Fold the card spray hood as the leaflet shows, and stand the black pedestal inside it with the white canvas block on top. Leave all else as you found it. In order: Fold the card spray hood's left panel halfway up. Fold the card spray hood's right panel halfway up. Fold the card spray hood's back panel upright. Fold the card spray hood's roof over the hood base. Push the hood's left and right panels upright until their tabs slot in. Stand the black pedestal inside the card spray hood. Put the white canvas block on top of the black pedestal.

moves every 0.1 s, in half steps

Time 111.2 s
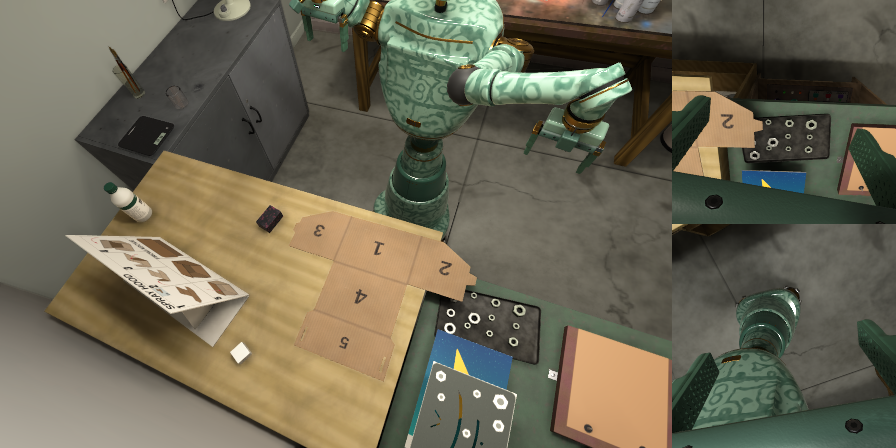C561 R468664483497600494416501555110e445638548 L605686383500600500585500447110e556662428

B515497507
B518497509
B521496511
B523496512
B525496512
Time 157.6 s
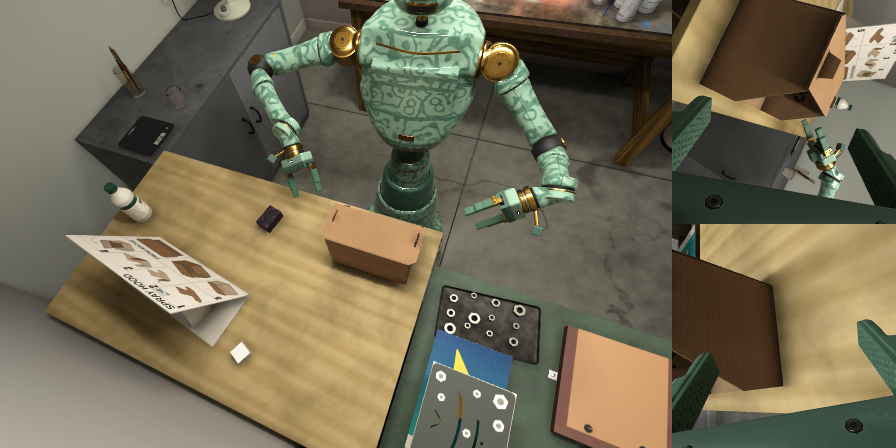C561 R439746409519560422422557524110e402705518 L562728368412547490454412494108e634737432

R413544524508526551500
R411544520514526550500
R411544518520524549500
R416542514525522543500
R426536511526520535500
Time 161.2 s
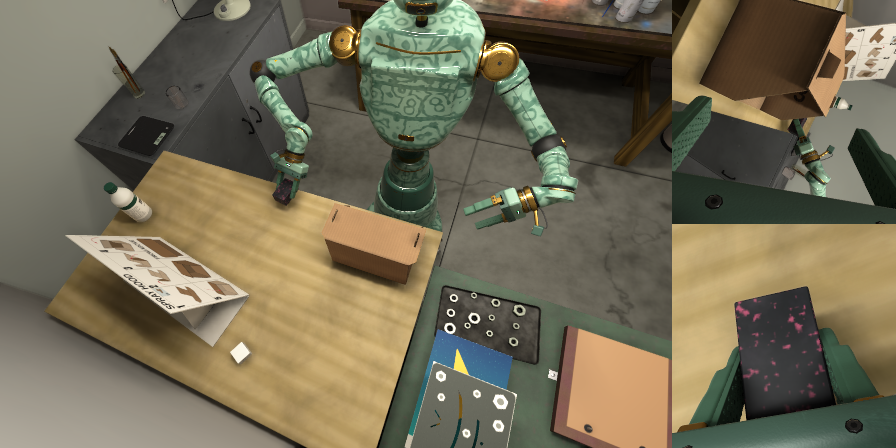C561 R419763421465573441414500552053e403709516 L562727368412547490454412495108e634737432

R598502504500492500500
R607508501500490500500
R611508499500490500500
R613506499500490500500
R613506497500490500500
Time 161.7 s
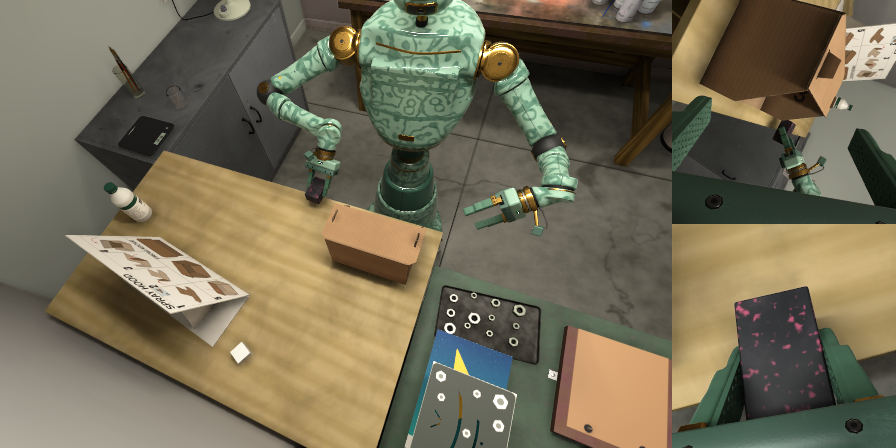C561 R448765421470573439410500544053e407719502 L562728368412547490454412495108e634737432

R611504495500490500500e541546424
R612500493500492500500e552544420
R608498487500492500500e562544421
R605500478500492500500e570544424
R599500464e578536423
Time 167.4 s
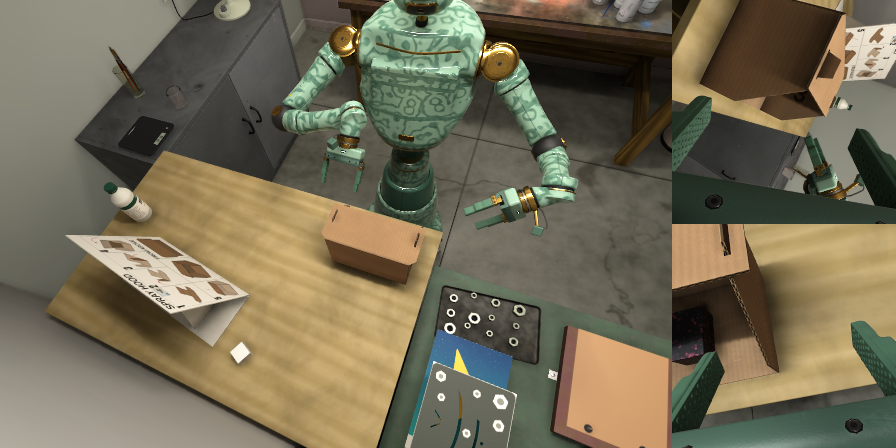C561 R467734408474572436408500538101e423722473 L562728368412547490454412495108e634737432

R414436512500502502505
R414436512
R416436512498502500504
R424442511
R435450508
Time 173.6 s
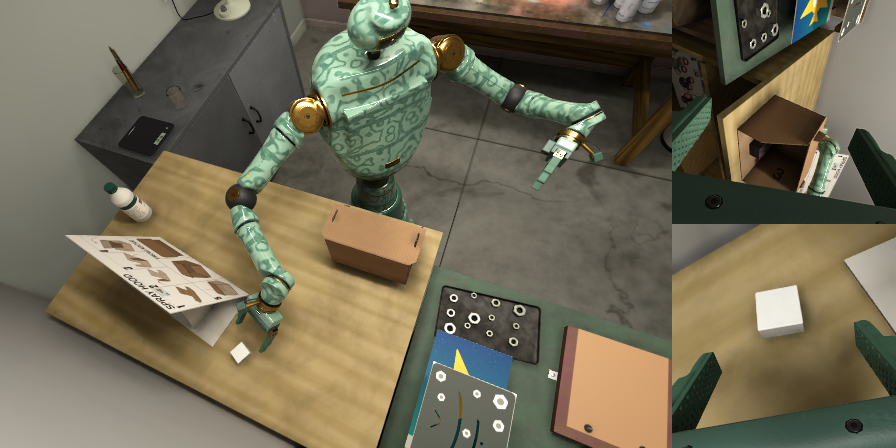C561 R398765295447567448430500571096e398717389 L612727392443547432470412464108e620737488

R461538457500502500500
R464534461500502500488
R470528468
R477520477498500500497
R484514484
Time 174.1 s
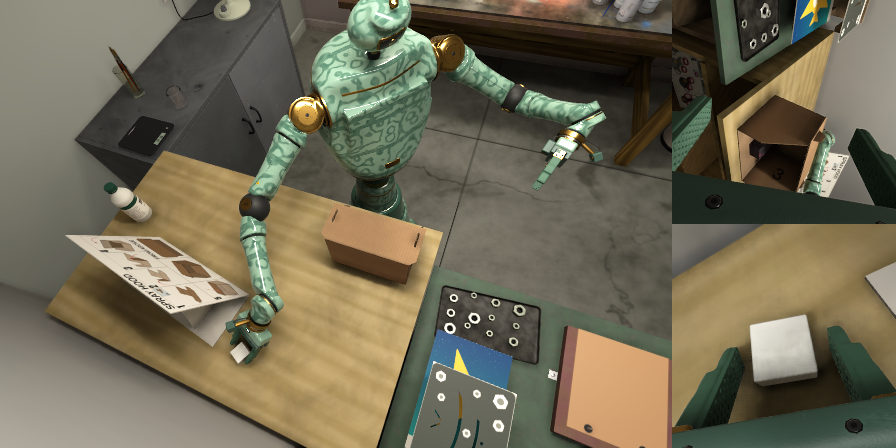C561 R390773286446567449431500572067e407722384 L612728392443547432470412464108e620737488

R489508491
R497504496
hold
hold
R500498500500500500473
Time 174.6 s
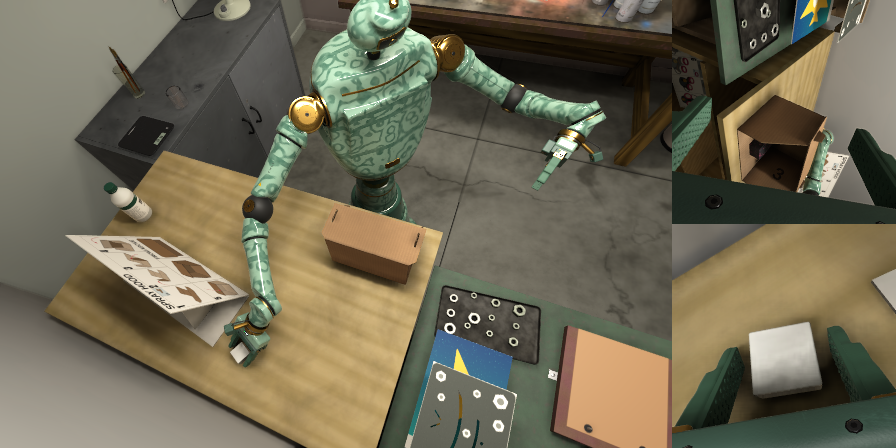C561 R388775284446567448431500572067e409722383 L612728392443547432470412464108e620737488

hold
hold
hold
R500494502
R505470507500498500492
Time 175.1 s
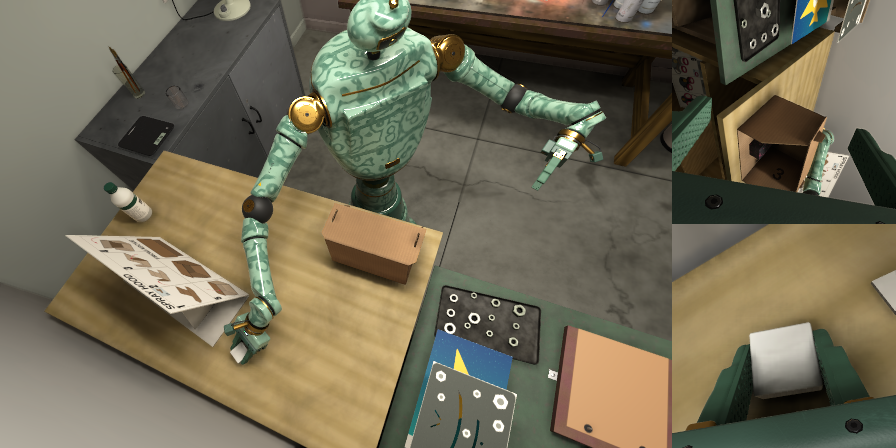C561 R388774284447567448430500572046e409722383 L612728392443547432470412464108e620737488

R515446512500496500500
R534438520500490500500e455470519
R551438528500484500500
R568450538500476498500
R581460544502470498500
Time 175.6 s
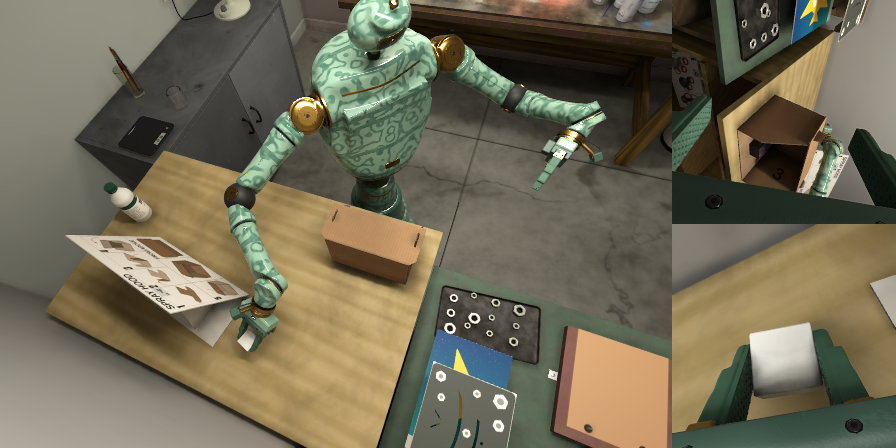C561 R401759292455567440420500560046e397715389 L612728392443547432470412464108e620737488

R583468544502470500500
R576474537500472500500
R557484527500478498500
R536490518502486498500
R519494510502492500500
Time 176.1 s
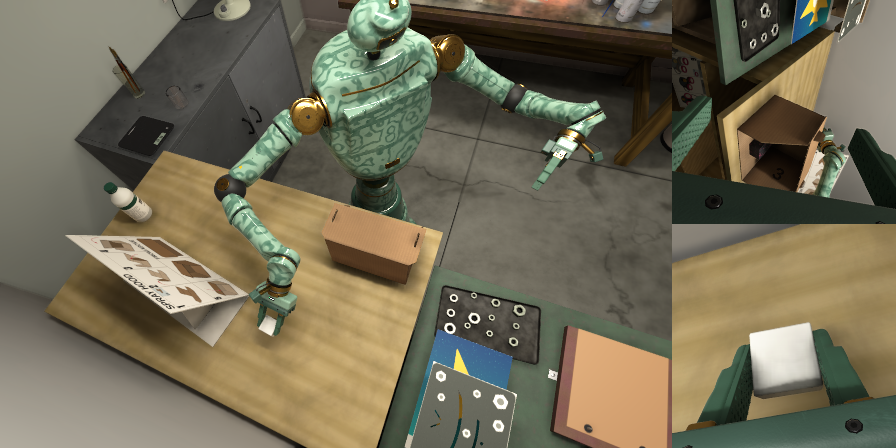C561 R417753300468567433410500543046e390710394 L612727392443547432470412464108e620737488

hold
hold
hold
B499501500
B495504498
B489509495
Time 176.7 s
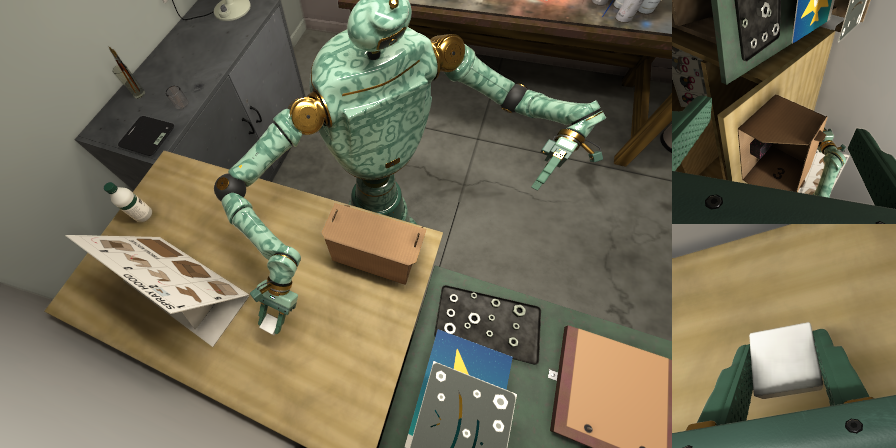C561 R417754301468567433410500543046e390710395 L612728393443547433470412464108e621737489

R500496504498500500500 B483515493
B478519491
B474523489
B470526487
B466529485
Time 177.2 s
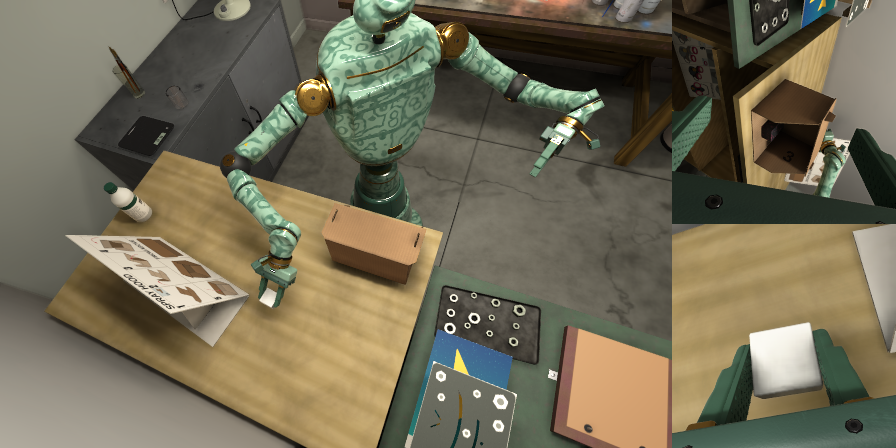C561 R414754323465567434412500547046e392710415 L613728406440547435469412465108e625737500

B464531484
B462533484
B461534484
B461534484
B462533484
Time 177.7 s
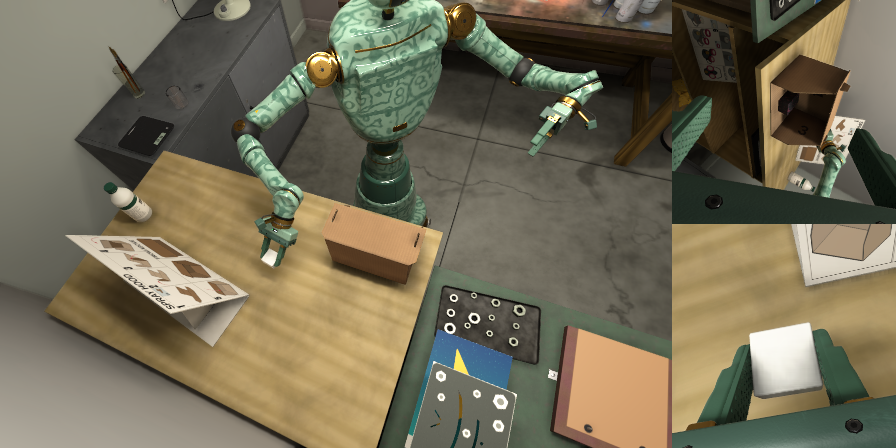C561 R412753352462567436414500552046e395710449 L616728425437547438467412467108e634737519

B464531485
R500500500 B467529485
B470526487
B474523489
B478519491
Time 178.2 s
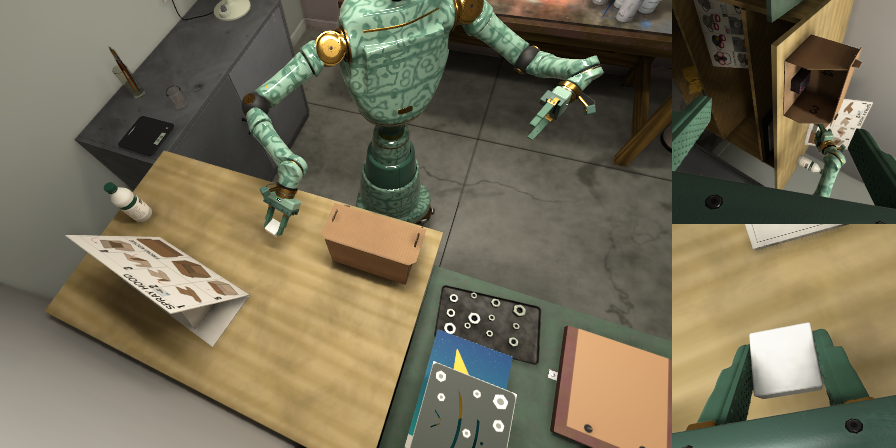C561 R412753381458567438417500556046e400710476 L619727442433547442465412469108e642737534

B483514493
B489509495
B495504498
hold
hold
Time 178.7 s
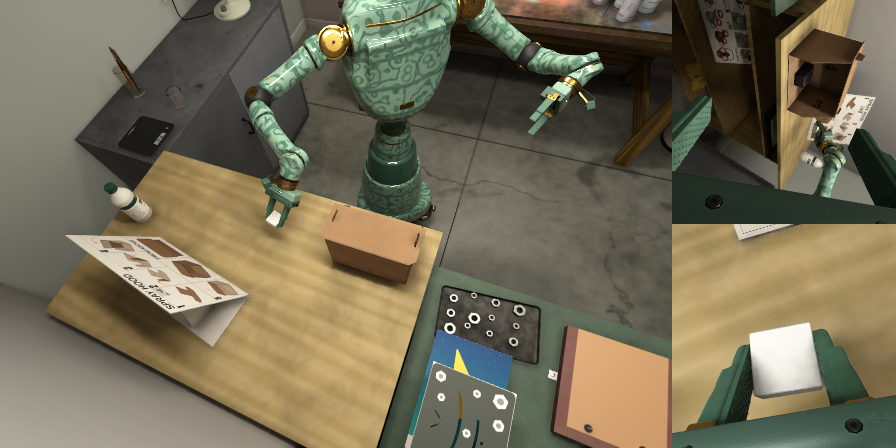C561 R412753387457567439418500557046e402710484 L620728446433547443465412469108e644737539

hold
hold
R534502534
R567506566500498500500
R577506580
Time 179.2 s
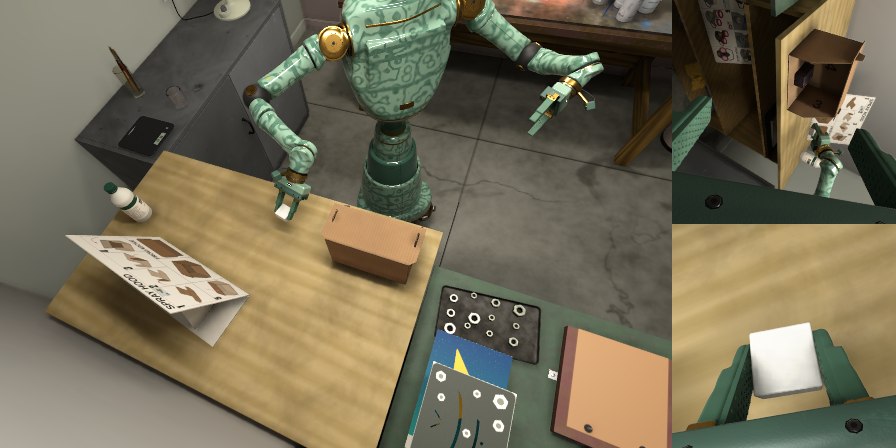C561 R421754396458567438417500556046e400709486 L620728445433547443465412469108e644737539

R579506578500498500500
R584508571500492500500
R591508561502488500500
R599504548502480500500
R604500537500474500500
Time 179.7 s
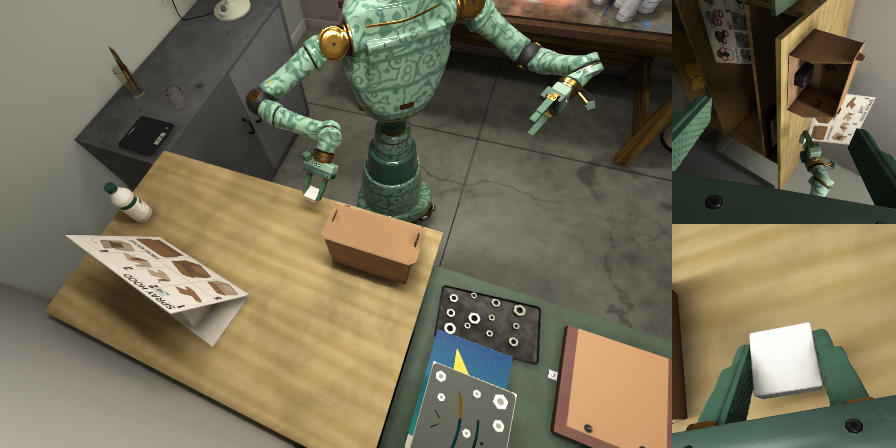C561 R446756413466567434411500546046e402713486 L620728446433547443465412469108e644737539

R610500527500472500500
R611500517500472498500e544546465
R609502501500480498500e558552457
R604504486500490500500e579562449
R600508470500502500500e599566445
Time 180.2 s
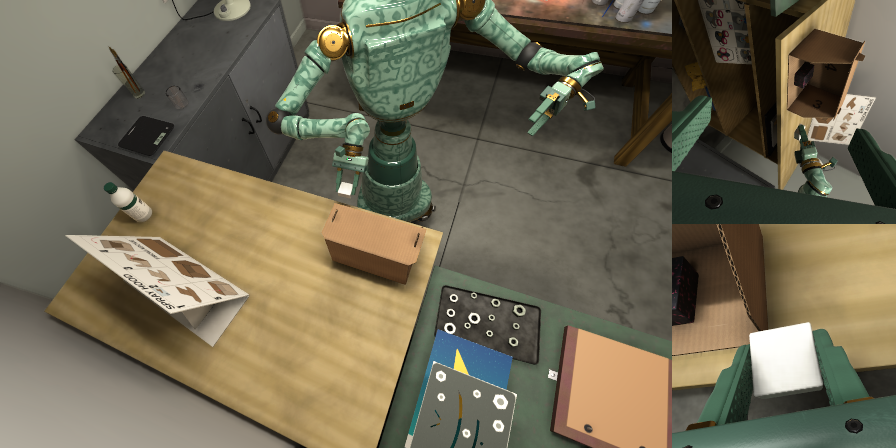C561 R475757413477567430405500530046e416727475 L620727446433547443464412469108e644737539

R598508457498510500500e613556445
R596508453498512500500
R594510453498512500500
R586508456498512500500
R575506461500512500500
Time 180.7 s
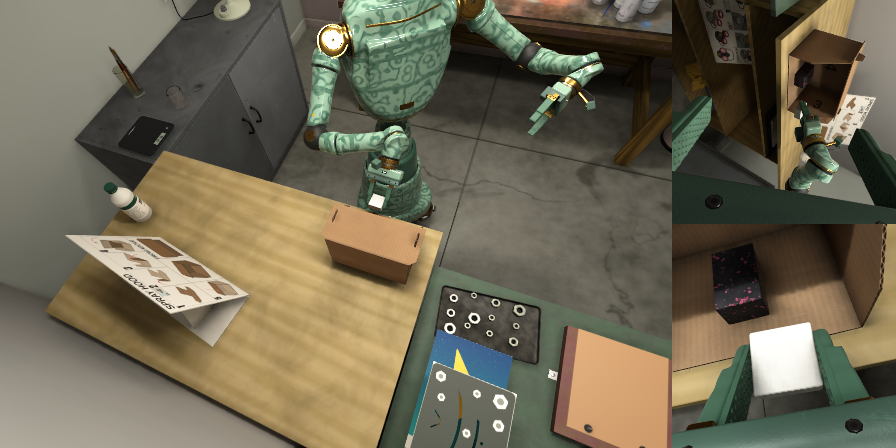C561 R498759402470567432409500540046e448738463 L620728446433547443465412469108e644737539

R556506472500510500500
R534504482
R515502492498502498500
hold
hold
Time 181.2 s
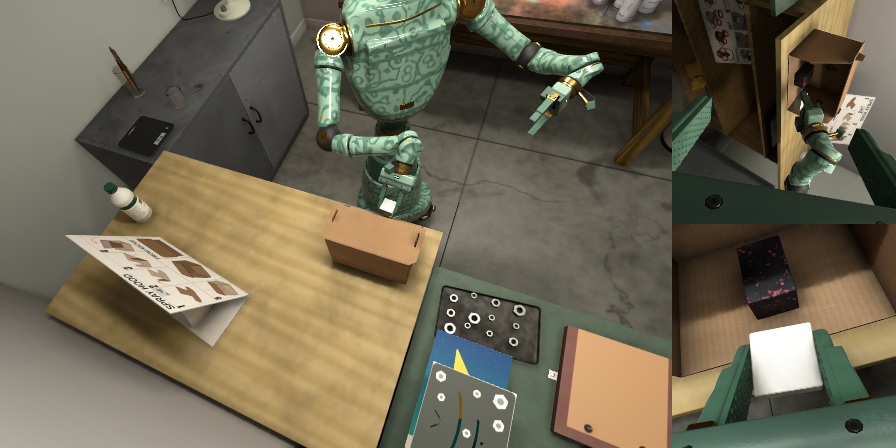C561 R507760397467567433411500545046e459738460 L620727446433547443465412469108e644737539

hold
R487502472500498500500e486478486
R477504443500496500500
R470504432502494500500
R472506432500492500500
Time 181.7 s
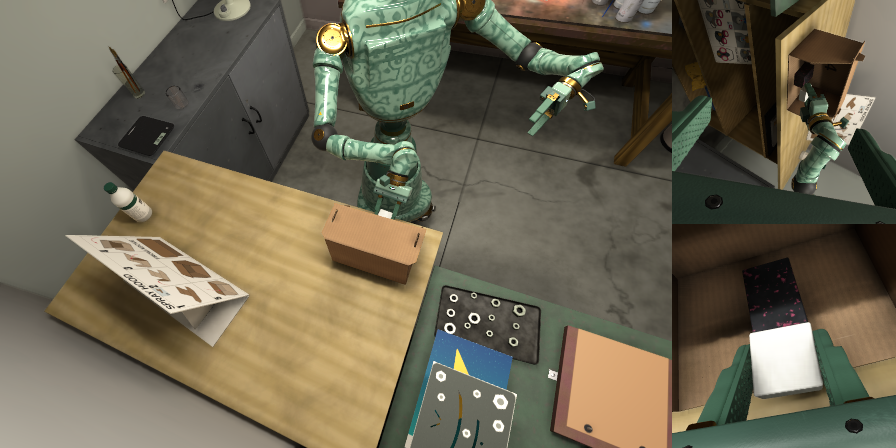C561 R503761386468567433409499542046e457732457 L620728445433547443465412469108e644737539

R474504434500492500500
R475504439500494500500
R478506449500496498500
R482510462498496498500
R487510474
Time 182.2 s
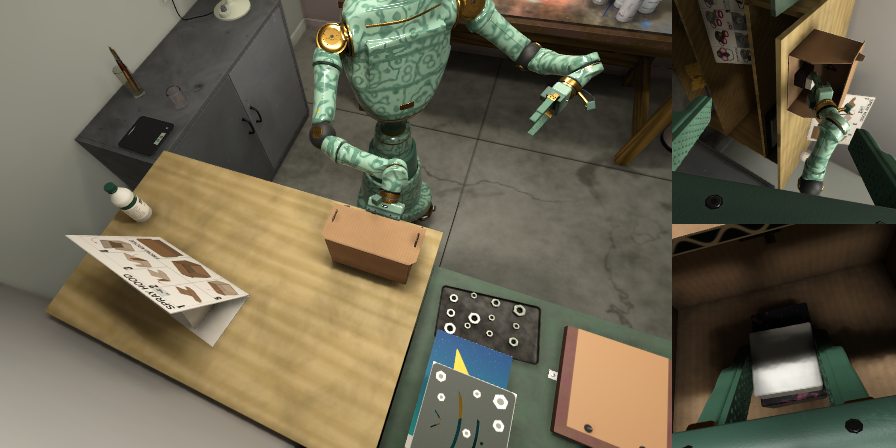C561 R498763373472567431408500538046e456727455 L620728446433547443465412469108e644737539

R492510485
R495508491
R497506496
hold
R498506498502500500526
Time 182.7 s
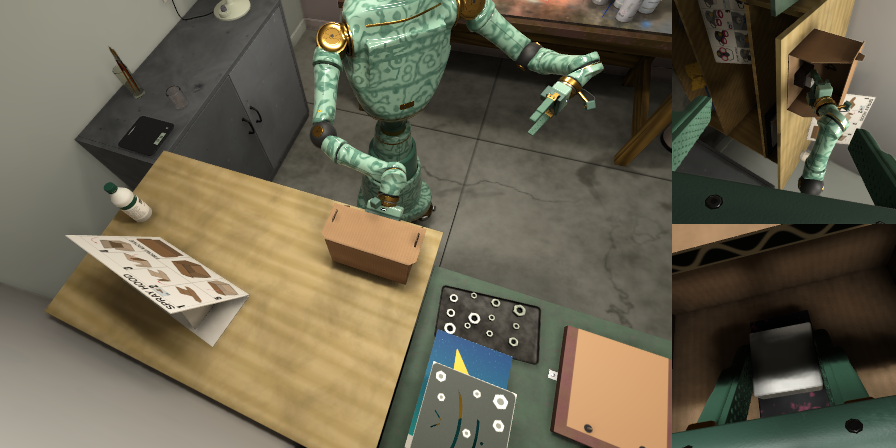C561 R497764370472567431407500538048e456727454 L620727446433547443465412470108e644737539

hold
hold
R500498502
R501496506
R511492527e492502503
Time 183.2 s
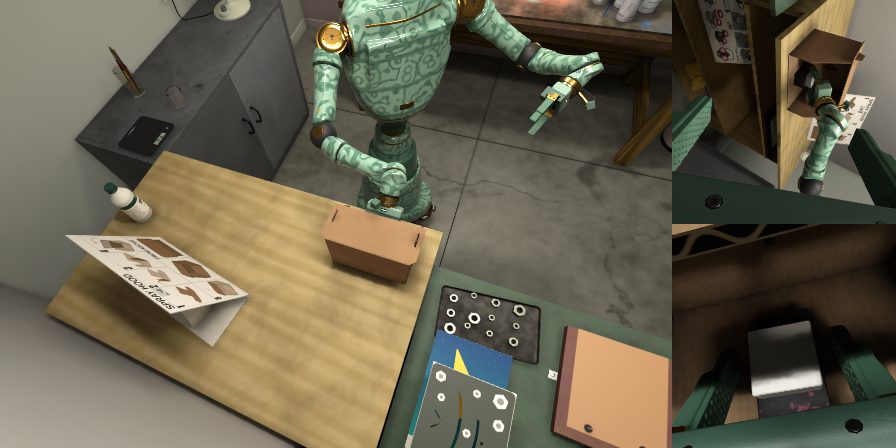C561 R497765371472567431407500538072e456727454 L620727446433547443465412470108e644737539

R520486553e487508507
R526482568498502500500e491516509
R528482572498504500500
R529484576500506500500
R531484578502508500500
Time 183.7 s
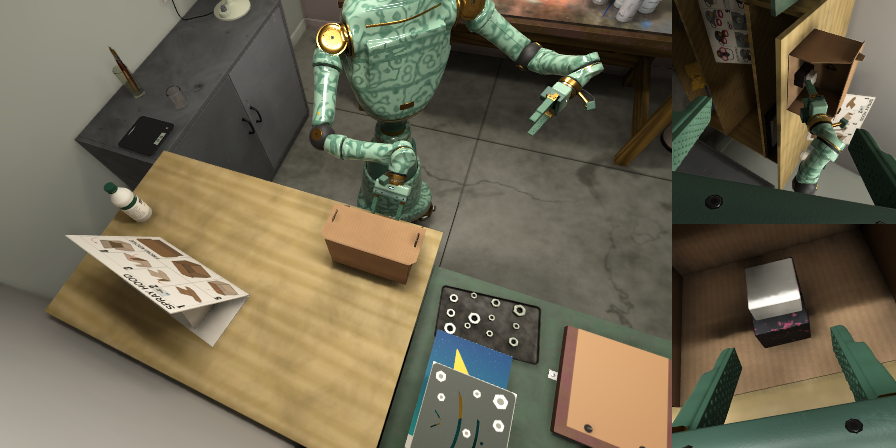C561 R504760390470567432409501540072e455732457 L620728446433547443465412469108e644737539

R530486572500508502500
R525488561500508502500
R517492544e524524515
R511494529500504500500e517516510
R504496515e511508505
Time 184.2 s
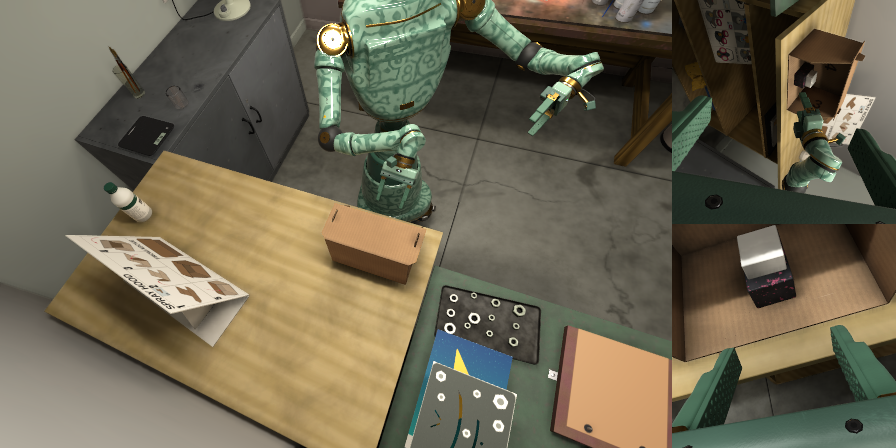C561 R509758402467567433411500545072e461739461 L620728446433547443465412470108e644737539

R501500506
hold
hold
hold
hold
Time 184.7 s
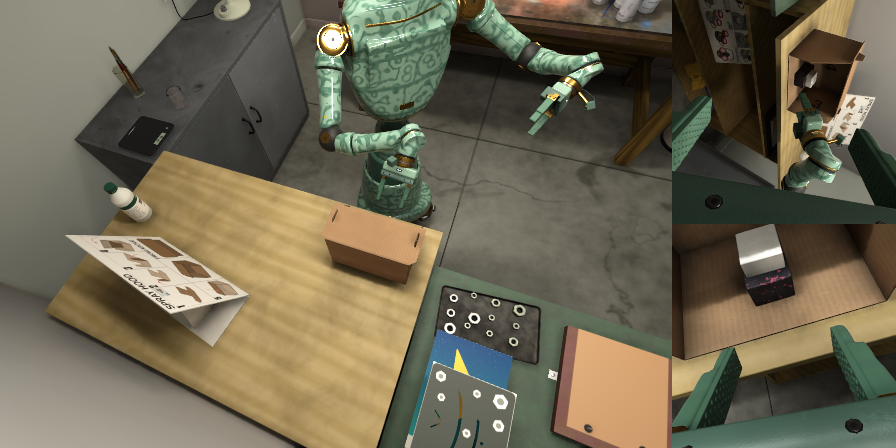C561 R509758403466567434411500545072e461740462 L620728446433547443465412469108e644737539

hold
hold
hold
hold
hold
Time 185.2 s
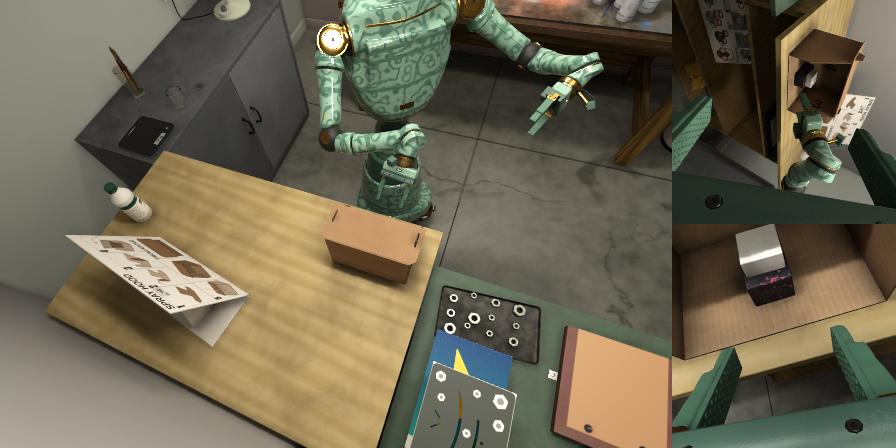C561 R509758403466567434411500545072e461740462 L620728446433547443465412469108e644737539

done
